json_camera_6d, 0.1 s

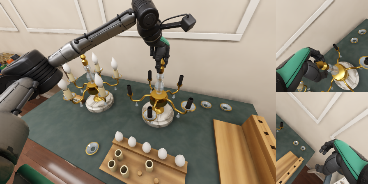R 489 -123 185, 7 76 65, 19 -64 74, 41, tips 15 19 124, 23 75 125, 6 75 125, -10 40 66, -22 39 60. L 93 -103 451, 6 76 64, -49 58 -65, 30, tips 15 -24 124, 24 -70 126, 6 -69 125, -10 -40 62, -22 -41 56. Base. Head 23 32. Camera 519, -6 -76 -64
{"right": {"position": [0.489, -0.123, 0.185], "rotation": [-0.980, -0.075, 0.187, 0.190, -0.645, 0.740], "gripper": 0.041, "thumb": [0.015, 0.019, 0.124], "index": [0.023, 0.075, 0.125], "middle": [0.006, 0.075, 0.125], "ring": [-0.010, 0.040, 0.066], "little": [-0.022, 0.039, 0.060]}, "left": {"position": [0.093, -0.103, 0.451], "rotation": [0.868, 0.276, -0.412, -0.492, 0.584, -0.645], "gripper": 0.030, "thumb": [0.015, -0.024, 0.124], "index": [0.024, -0.070, 0.126], "middle": [0.006, -0.069, 0.125], "ring": [-0.010, -0.040, 0.062], "little": [-0.022, -0.041, 0.056]}, "base": [0.000, 0.000, 0.000], "head": [0.399, 0.556]}

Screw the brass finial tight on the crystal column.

{"right": {"position": [0.490, -0.124, 0.185], "rotation": [-0.980, -0.075, 0.186, 0.190, -0.645, 0.740], "gripper": 0.042, "thumb": [0.015, 0.019, 0.124], "index": [0.023, 0.075, 0.125], "middle": [0.006, 0.075, 0.125], "ring": [-0.010, 0.040, 0.066], "little": [-0.021, 0.039, 0.060]}, "left": {"position": [0.093, -0.103, 0.451], "rotation": [0.986, 0.053, -0.156, -0.153, 0.644, -0.750], "gripper": 0.030, "thumb": [0.016, -0.025, 0.124], "index": [0.024, -0.070, 0.126], "middle": [0.006, -0.068, 0.125], "ring": [-0.010, -0.041, 0.063], "little": [-0.022, -0.040, 0.058]}, "base": [0.000, 0.000, 0.000], "head": [0.399, 0.556]}
